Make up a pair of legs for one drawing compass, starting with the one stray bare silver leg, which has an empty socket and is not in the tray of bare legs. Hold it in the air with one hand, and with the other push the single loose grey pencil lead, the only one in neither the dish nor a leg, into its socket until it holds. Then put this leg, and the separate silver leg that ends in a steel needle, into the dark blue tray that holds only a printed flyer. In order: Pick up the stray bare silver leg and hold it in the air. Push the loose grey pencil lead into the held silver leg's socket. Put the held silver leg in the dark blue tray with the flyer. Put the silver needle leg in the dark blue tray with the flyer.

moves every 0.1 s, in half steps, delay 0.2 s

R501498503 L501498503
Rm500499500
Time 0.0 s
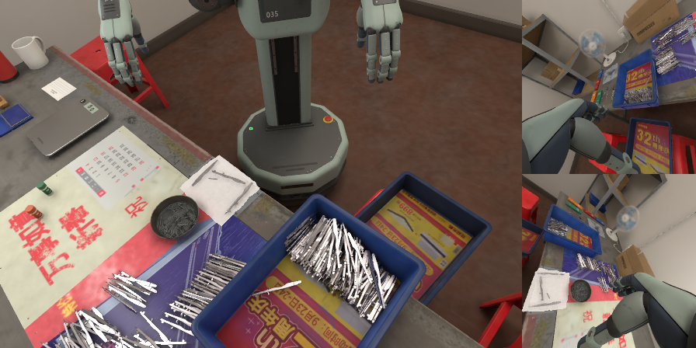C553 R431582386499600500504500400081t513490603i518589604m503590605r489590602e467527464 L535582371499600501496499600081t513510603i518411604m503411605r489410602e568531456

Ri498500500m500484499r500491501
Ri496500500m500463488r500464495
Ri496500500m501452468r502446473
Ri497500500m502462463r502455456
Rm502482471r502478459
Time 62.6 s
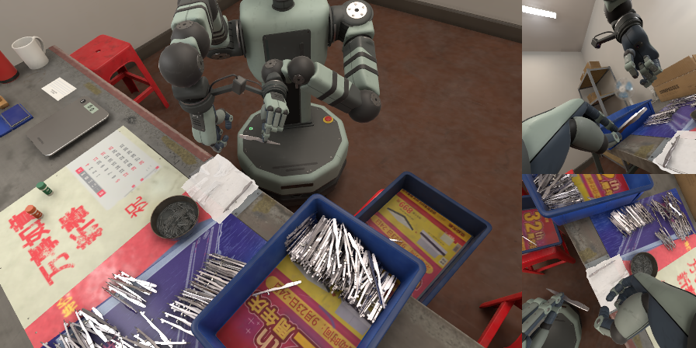C553 R466619372534574558463567436004t514527590i515552591m505537562r491534555e454582437 L488636378470561426467566567000t512468604i514456605m506462553r491464547e557658424

R461478511 L604542478504502498500e618498533
R472484509 L599540478504502498500
R484490507 L580534483
L561524488501500498500
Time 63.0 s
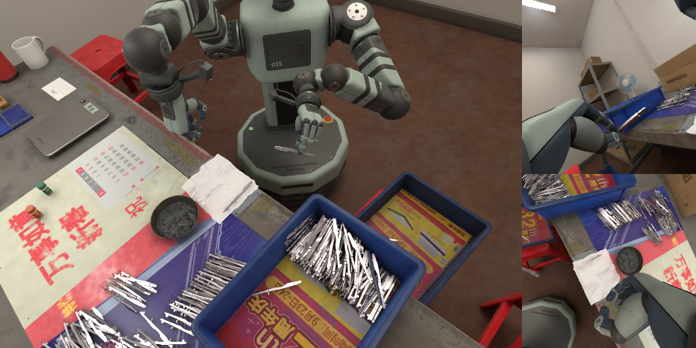C553 R455614374534574558463567436004t514527590i515552591m505537562r491534555e449581439 L506644375470561427469566568000t512468604i514456605m506462553r491464547e580662429

L548520489503500499500
L546520490504500498500e556392524
L547520491504500498500e550382532
L550520490503500499500e544388540
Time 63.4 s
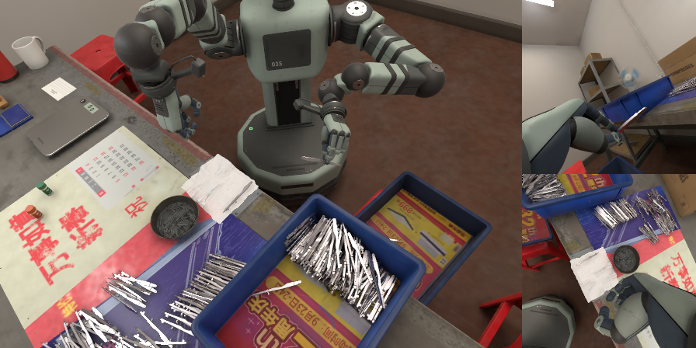C553 R452612375534574558463567436004t514527590i515552591m505537562r491534555e448580439 L523652371470563428470565570000t512468604i514456605m506462553r491464547e599645434

L551522489503500499500e532414540
R499500502 L551522489503500499500e525442536
L562528486505502499500e526454539
L583534482508504495500
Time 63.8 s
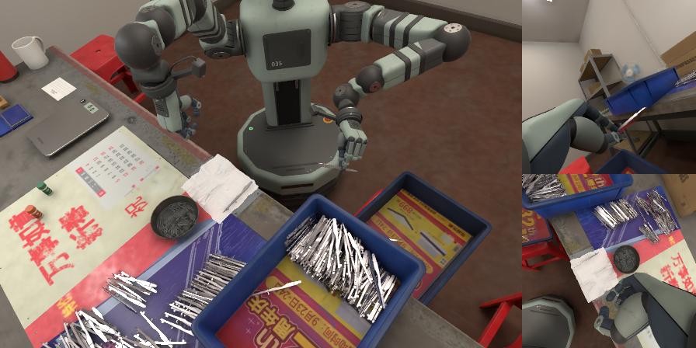C553 R453612375534574558463567436004t514527590i515552591m505537562r491534555e448580439 L533656369471564429471565571000t512468604i514456605m506462553r491464547e608624441

L596538476513506489500
L596540476521508485500
L586536477527512481500t503492497
L572528480529514478500
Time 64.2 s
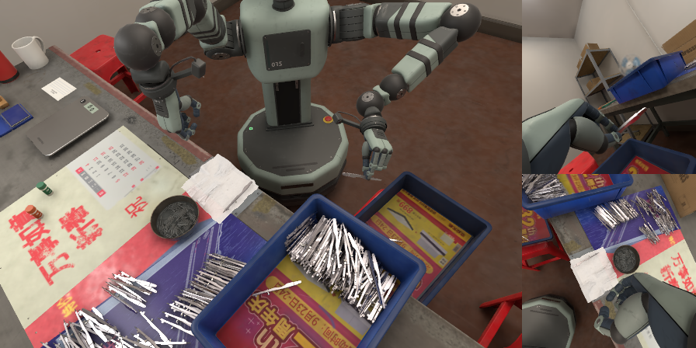C553 R452612375534574558463567436004t514527590i515552591m505537562r491534555e448581439 L546661366471568432474563573000t512468604i514456605m506462553r491464547e615618450

L562524481530514476500
L557522483530512476500
L554522483530512476500
L554524483530514476500
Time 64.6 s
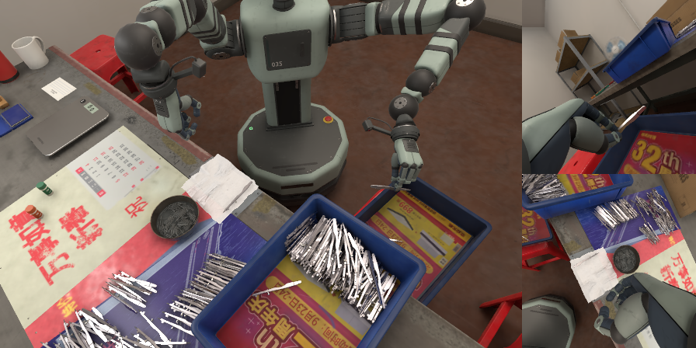C553 R453612375534574558462567436004t514527590i515552591m505537562r491534555e448581439 L565669361478584451491548587000t513468604i514455605m506462553r491464547e618616457

L554536483530514476500
L553556485529512478500
L542578488525510482500
L526594492516506489500e483536462
